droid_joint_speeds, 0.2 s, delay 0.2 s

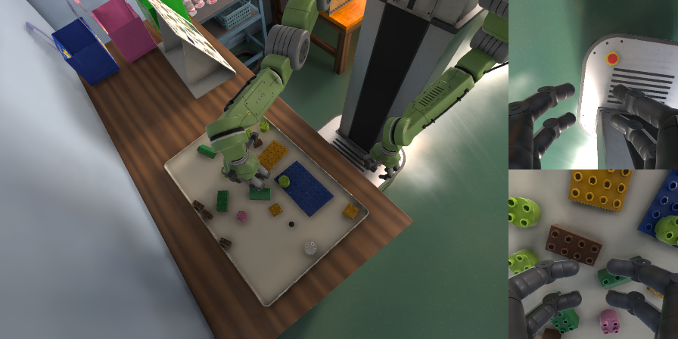R joints -23 15 44 43 133 129 43, 550 4 810, -1 -1 -100, -41 91 -1, 25, tips 18 -20 130, 18 21 131, -18 20 131, -18 -20 131. L joints -7 -48 8 102 160 73 -97, 125 192 559, 0 0 -100, 11 -99 0, 40, tips 18 28 146, 18 -28 146, -18 -28 146, -18 28 146. Torso joints 663. Base. Camera 640 332 1516, -15 -43 -89, -77 62 -17

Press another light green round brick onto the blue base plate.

[0.26, 0.19, -0.03, -0.24, 0.07, -0.08, -0.85, 0.80, 0.000, 0.000, 0.000, 0.000, 0.000, 0.000, 0.000, 0.000, 0.000, 0.000, 0.000, 0.000, 0.01, 0.00, 0.00, 0.00, 0.00, 0.00, -0.01, 0.68, 0.000, 0.000, 0.000, 0.000, 0.000, 0.000, 0.000, 0.000, 0.000, 0.000, 0.000, 0.000, 0.000, 0.000, 0.000, 0.00]
